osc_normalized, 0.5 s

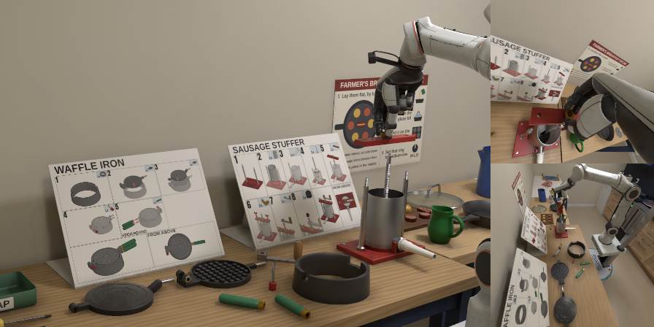R 585 -186 339, 1 0 -100, 86 -52 1, 18, tips 21 44 176, 35 83 178, 8 83 178, -14 60 80, -31 59 72. Base. Camera -680 1251 691, 77 -59 -24, -60 -80 4

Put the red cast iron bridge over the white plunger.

[-0.075, -0.020, -0.090, 0.000, 0.000, 0.000, 0.95, 0.000, 0.000, 0.000, 0.000, 0.000, 0.000, 0.000, 0.000, 0.000, 0.000, 0.000, 0.000, 0.000, 0.000, 0.000, 0.000, 0.000, 0.000]
